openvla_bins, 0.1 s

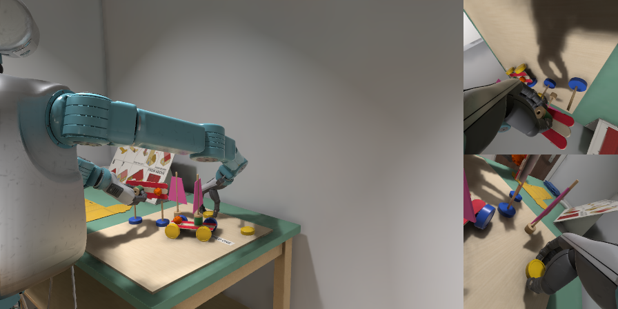R -84 208 1260, 0 98 18, -82 -11 57, 39, tips 15 19 124, 21 72 125, 4 73 125. L -313 124 1145, 22 3 98, -77 -61 19, 18, tips 14 -29 124, 21 -60 124, 4 -64 125. Base. Camera 462, 0 -98 -18

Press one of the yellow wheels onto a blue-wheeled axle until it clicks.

128 128 128 128 128 128 64 128 128 128 128 128 128 128 128 128 127 130 129 129 128 126 9 128 128 128 128 128 128 128 128 128 128 128 128
